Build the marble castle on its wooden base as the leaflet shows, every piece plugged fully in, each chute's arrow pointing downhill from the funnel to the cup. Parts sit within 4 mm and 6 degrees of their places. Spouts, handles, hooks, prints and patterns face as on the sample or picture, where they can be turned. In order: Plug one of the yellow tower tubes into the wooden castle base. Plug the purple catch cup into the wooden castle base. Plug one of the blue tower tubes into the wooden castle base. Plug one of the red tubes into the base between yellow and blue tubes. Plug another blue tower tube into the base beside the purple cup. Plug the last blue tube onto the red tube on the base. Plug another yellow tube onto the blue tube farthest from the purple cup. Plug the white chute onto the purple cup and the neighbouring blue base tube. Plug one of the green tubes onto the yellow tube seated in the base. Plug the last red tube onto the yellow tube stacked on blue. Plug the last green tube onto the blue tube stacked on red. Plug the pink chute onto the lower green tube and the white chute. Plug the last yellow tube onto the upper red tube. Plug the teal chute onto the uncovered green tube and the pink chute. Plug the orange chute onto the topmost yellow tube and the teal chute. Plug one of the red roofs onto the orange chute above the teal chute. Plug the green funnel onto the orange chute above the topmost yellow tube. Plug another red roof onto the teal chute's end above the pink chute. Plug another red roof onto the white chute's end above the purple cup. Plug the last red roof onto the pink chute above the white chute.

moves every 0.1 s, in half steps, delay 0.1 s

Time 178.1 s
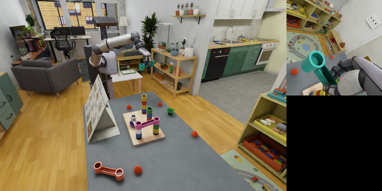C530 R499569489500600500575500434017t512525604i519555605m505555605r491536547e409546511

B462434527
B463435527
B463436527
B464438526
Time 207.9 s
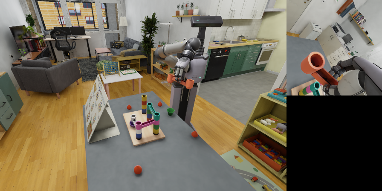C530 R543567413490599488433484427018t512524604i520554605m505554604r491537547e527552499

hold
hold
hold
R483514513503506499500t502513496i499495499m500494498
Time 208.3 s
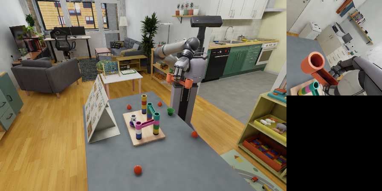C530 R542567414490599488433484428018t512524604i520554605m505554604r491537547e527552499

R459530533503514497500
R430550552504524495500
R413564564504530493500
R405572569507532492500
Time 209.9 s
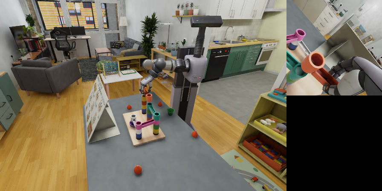C530 R500602443501600499405500467017t513525604i520555605m505555605r491537547e505580522

hold
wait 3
R501498503
hold
hold
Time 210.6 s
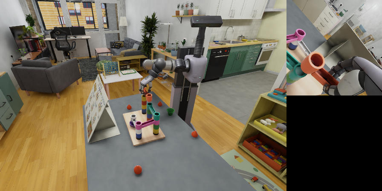C530 R500602443501600499405500467017t512525604i520555605m505555605r491537547e505580522

hold
hold
R507502498500504500500
R509508497499506502500
R511512498501506503500
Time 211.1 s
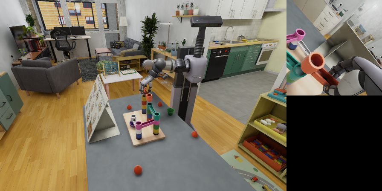C530 R500602443501600499405500468017t512525604i520555605m505555605r491537547e505580522

R509514499501504503500
R506516500
R504520499500502500500
R504522501
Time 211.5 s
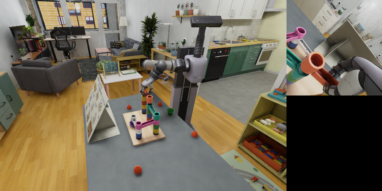C530 R501605443499600500404499470017t512525604i520555605m505555605r491537547e505580521

R502520501
R502514501
hold
hold
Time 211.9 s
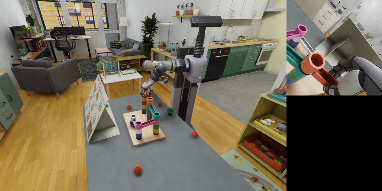C530 R501608443500600500404500471017t512525604i520555605m505555605r491537547e505581522

hold
R502504501t502518494i499491497m499490495
R502506501t503522492i499489496m499488494
R502510501t503523492i498488496
R502516501
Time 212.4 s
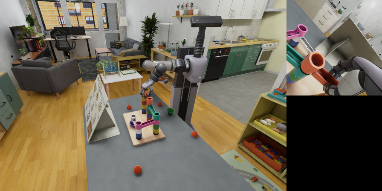C530 R501608443500600500404500471017t512525604i520554605m505554604r491537547e505581522

R503518499
R503518499
R503514499
hold
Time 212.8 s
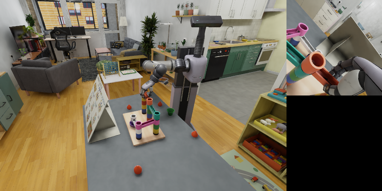C530 R501610443500600499404499471016t511525604i519554605m505554604r491537547e505582522

hold
R501508498t502512497i500494499m500494498
R501504498t500501500i500500501m500500501
R501500498t500499500i500501500m500501500
R503498499t500498500i500503500m500503500
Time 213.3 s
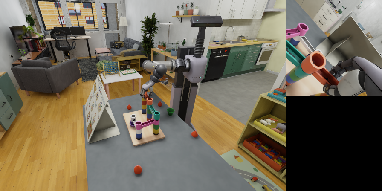C530 R501611443500600500404500471019t511523604i519555605m505555604r491537547e505582522

R503490499t500497499i500504499m500504499
R501484503t501491500i500508500m500508500r500499502
R492468510500498500500t501484500i500516500m500516501r500499504
R480452521500494500500i500513500m500513501r500499504
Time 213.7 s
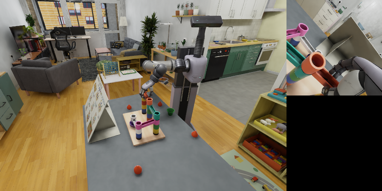C530 R501609443500600500404500471037t512515604i519564605m505564604r491536549e505581522

R458444543500486500500i500508500r500499505
R436446565500478500500r500499504
R418464582500474500500r500499504
R411482590500472500500i500501500e498582569
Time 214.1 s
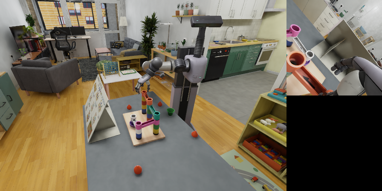C530 R494601450500600500407500463053t512506604i519572605m505572605r491535553e504586526

R408510591500472500500
R411532590500472500500
R418558582500474500500
R430580571501478503500
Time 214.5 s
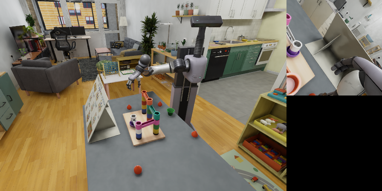C530 R476604465501600499415501447054t512506604i519573605m505572605r491534555e505603540

R445600556501482503500
R461614542502486501500
R474622527
R484626518500496500500e530550542
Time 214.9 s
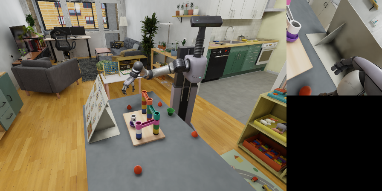C530 R468622473501600500420501440054t512506604i519573605m505572605r491534555e509613550

R493614508e527544532
R499594504e522534522
R502560501
hold
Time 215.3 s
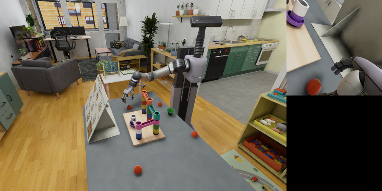C530 R467637474501600500421500439054t512506604i519573605m505572605r491534555e512619554

hold
hold
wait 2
Re492480510
Re487462519
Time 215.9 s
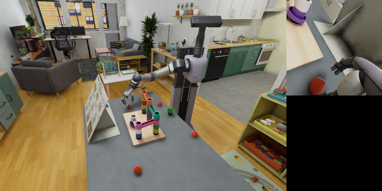C530 R467640474501600500421500439054t512506604i519573605m505572605r491534555e513620555

Re481442525
Re481436525
Re482434521
Re485436518
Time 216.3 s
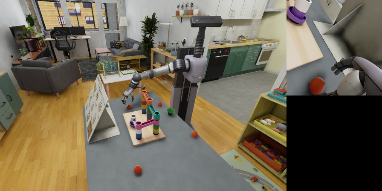C530 R467639475501600500420500439054t512506604i519573605m505572605r491534555e510610559

Re487434515
Re488434511
Re490434509
Re491440501
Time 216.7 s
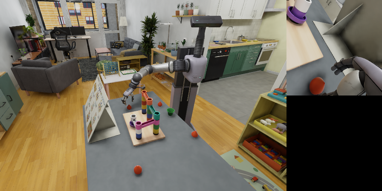C530 R467639475501600500420500439054t512506604i519573605m505572605r491534555e508602561

Re494450500
hold
hold
hold
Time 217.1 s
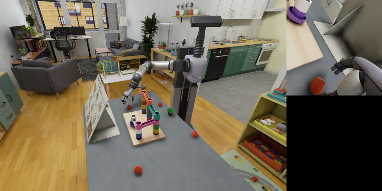C530 R467640475501600500420500439054t512506604i519573605m505572605r491534555e507593561

hold
R503516499t500505500i500495500m500496500
R503532499501498503500t500506500i500494500m500495500
R502550501
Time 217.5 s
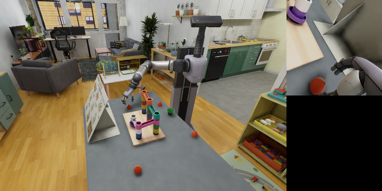C530 R467642474501600500421500439047t512509604i519569605m505569605r491534555e507593561

R502554501t500505500i500495500m500496500
R502550501t500504500i500495500m500496500
R502538501t500504500i500495500m500496500
R502522501t500504500i500496500m500496500
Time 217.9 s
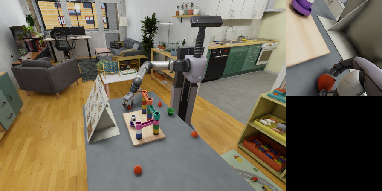C530 R467650475500600500421500439037t512514604i519563605m505564605r491534555e507593561

Rt500504500i500496500m500496500
Rt500499500i500496500m500496500
Rt501504500i500499500m500499500
Rt501514498i500495499m500495499r500500498
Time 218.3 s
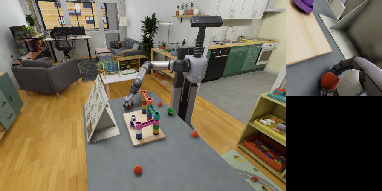C530 R467651475500600500421500439034t512514604i520560605m505561605r491534555e507593561

Rt502525494i499491498m500492497
R503500499t502526492i499489497m500490496r500500498
R503496499t502526492i499486497m500487496r500500498
R503474499r500500498
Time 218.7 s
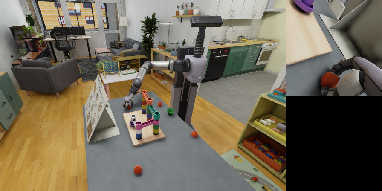C530 R467651475500600500421500439030t512518604i520561605m505562605r491534553e507593561

R503444499r500500498
R501408498r500500498
R502384501
R503370499t503525492r500500498
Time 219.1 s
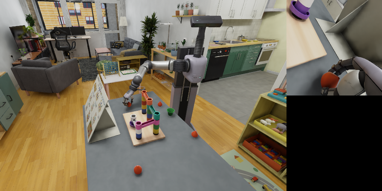C530 R467642475500600500421500439030t512518604i521560606m505561605r491534551e507593561

R503364497
R507364492r500501498
R514366484500498500500
R530376468500496500500
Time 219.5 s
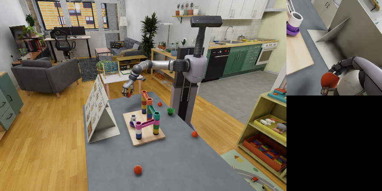C530 R467620474500600500421500439030t512518604i521560606m505561605r491535549e507591560

R544386450500494500500i497486496r500501499
R560408429500490500500
R570428416500488500500
R581452405500488500500
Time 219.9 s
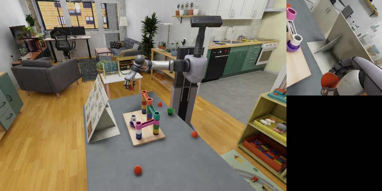C530 R474602466500600500424500436030t512518604i520560605m505561605r491536547e504589551

R584466400500488500500
R588474397500486500500
R588478397500486500500
R589482397500486500500
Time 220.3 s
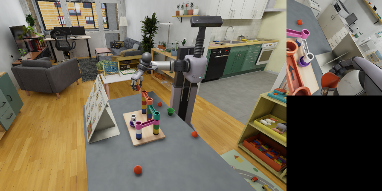C530 R488597450500600500428500430030t512518604i520560605m505561605r491536547e503586537

R586488400500486500500
R575498414498488499500
R562506430498490499500
R537506458
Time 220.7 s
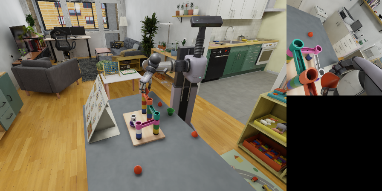C530 R502595433500600500434500425030t512518604i520560605m505561605r491536547e506583519

R520504479
hold
hold
hold
R504508499
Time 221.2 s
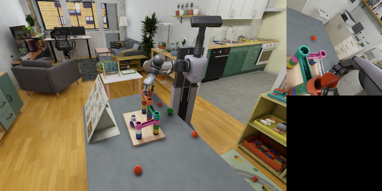C530 R505596431501600499435500424030t512518604i520560605m505561605r491536547e506583517

R505520497502500501500
R505528497
R503530499
R502528501
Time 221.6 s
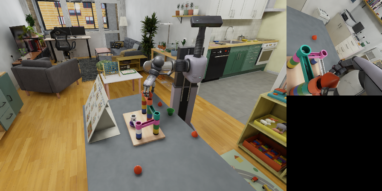C530 R505599430501600500435500424030t512518604i520560605m505561605r491536547e506583517

R502524501
R502522501
R502524501
R502528501
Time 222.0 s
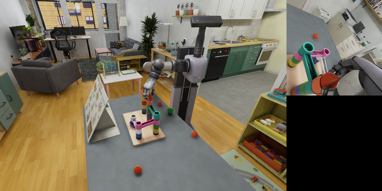C530 R505603430500600500435500424030t512518604i520560605m505561605r491536547e506584518

R500530500
R500526500
hold
hold
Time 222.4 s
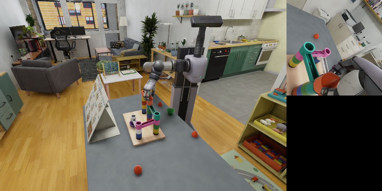C530 R506604430500600499435499424030t513518604i520560605m505561605r491536547e506584519

hold
hold
hold
R500512500t501513498i499493499m500494499
R500504500t499500500i500499500m500499500
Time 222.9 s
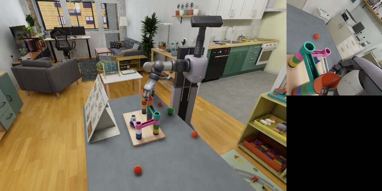C530 R505605430500600499435499424030t513518604i520560605m505561605r491536547e506584519

R500500500t500498500i500501500m500501500
R502496501502500501500t500498500i500503500m500503500
R504490501t500498500i500504500m500504500
R504482501t500493500i500508500m500508500r500499502
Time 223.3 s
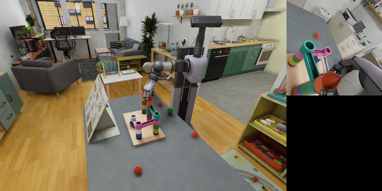C530 R505605430500600500435501424036t513515604i520563605m505563605r491536547e506584519

R504462501t500485500i500515500m500515500r500499504
R507442504499498502500t500486500i500514500m500514500r500498505
R530430517502496507500r500499505
R559436532506492513500r500499504
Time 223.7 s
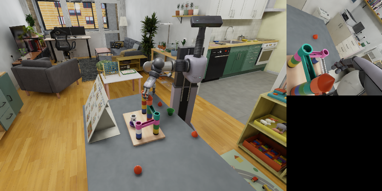C530 R506599430500600500436500424064t513501605i520578606m505578605r491534552e506583518

R588464546508488520500
R605496557509486522500
R614522564509484524500r500500501
R617532567508484526500
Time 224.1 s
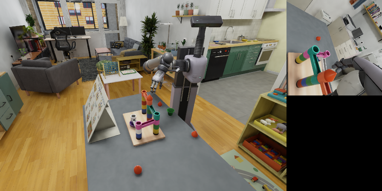C530 R519594438489599504441496419068t513499604i520579606m505580605r491534555e506582517

R619536567508484526500
R616542564508486526500e506506475
R600564555508488522500
R578590543507490517500
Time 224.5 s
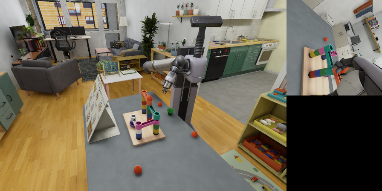C530 R536600449474596505449491414068t513499604i520579606m505580605r491534555e507582516

R552614528
R532626517503496505500
R518632510
R509630505
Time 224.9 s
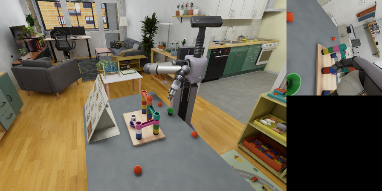C530 R545621454467594507453490413068t513499604i520579606m505580605r491534555e507586514

R505616504
R504594501
R502560501
R502530501
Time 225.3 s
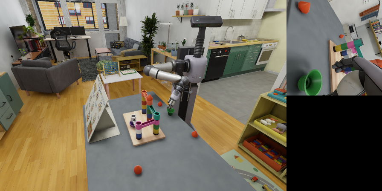C530 R545636454467594507453490412068t513499604i520579606m505580605r491534555e507589514

hold
hold
hold
R504516501499500502500
R506532502
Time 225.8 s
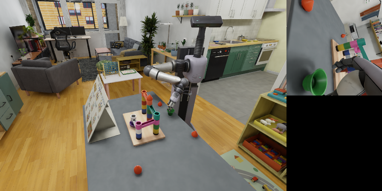C530 R545639454468594507453490412068t513499604i520579606m505580605r491534555e507590514

R508550503
R506556502
R504550501
R502538501e503516497
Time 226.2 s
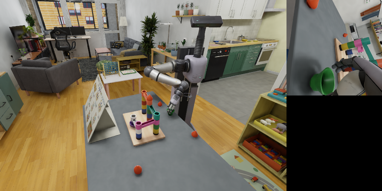C530 R546645455467594506453489412068t513499604i520579606m505580605r491534555e508592512

hold
R502510501
R502502501
hold
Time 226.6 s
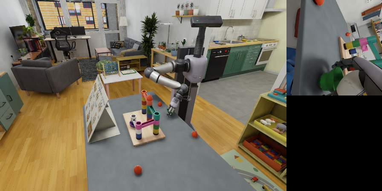C530 R546650455467594506453489412068t513499604i520579606m505580605r491534555e508593512

hold
Rt500505500i500497500m500495500
Ri500496500
R502500501t500505500i500496500m501495500
Rt500505500i500496500m501495500
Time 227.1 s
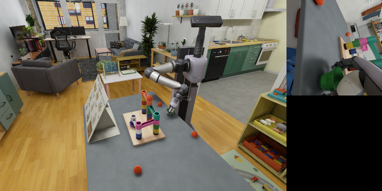C530 R546651455467594506453489412061t513503604i520576605m505575605r491534555e508594512

Rt500505500i500496500m500495500
Rt500505500i500496500m500495500
Rt500505500i500496500m500495500
Rt500505500i500496500m500495500
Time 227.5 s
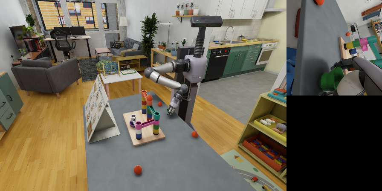C530 R546651455467594506453489412050t513508604i520571605m505570605r491534555e508594512

Rt500504500i500495500m500495500
Rt500504500i500495500m500495500
Rt500504500i500495500m500495500
Rt500504500i500495500m500495500
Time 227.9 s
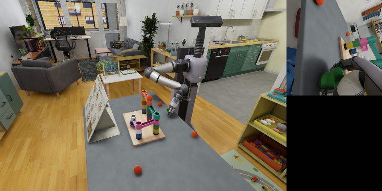C530 R546651455467594506453489412039t513513604i520566606m505564605r491534555e508594512

Rt500504500i500495500m500495500
Rt500499500i500494500m500500501
Ri500494500m500501500
Ri500497500
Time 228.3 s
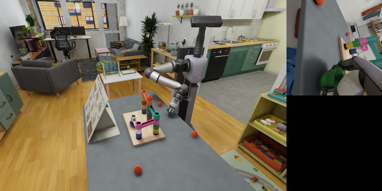C530 R546651455467594506453489412033t513514605i520560606m505561606r491534555e508594512

Rt501511498i499497499m500495498r500500499
Rt501519496i499495498m500491497r500500497
Rt501521495i499493498m500490497
Rt501517497i499492498
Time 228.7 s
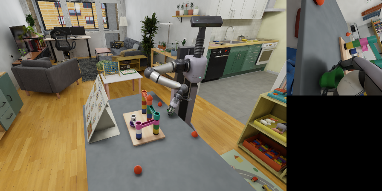C530 R546651455467594506453489412029t513517604i520559605m506559605r491534553e508594512

Ri499491498r500500498
Rr500500498
Rt501517496r500500498
hold
Rr500500498
